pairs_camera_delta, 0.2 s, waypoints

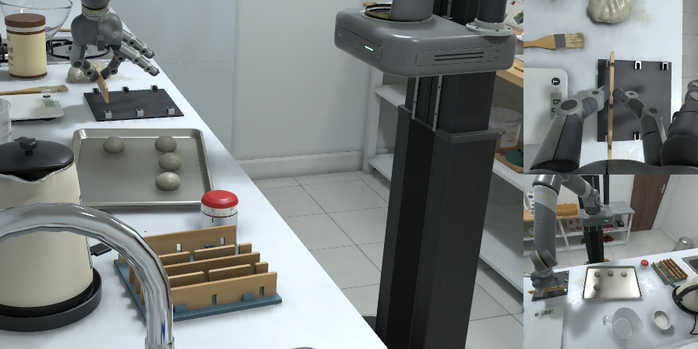R -379 -239 2029, -11 65 75, 96 -13 25, 1, tips 0 -12 177, 30 124 157, 0 12 177, -30 124 157. Camera 643, 4 -92 -38

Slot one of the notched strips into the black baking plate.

position x=+0 y=+3 z=+0 rotation rx=+0.1 ry=-0.2 rz=+0.2 grip=-1 thumb thumb_x=+0 thumb_y=+10 thumb_z=-4 index index_x=+0 index_y=+0 index_z=+0 middle middle_x=+0 middle_y=-13 middle_z=-6 ring ring_x=+0 ring_y=+0 ring_z=+0
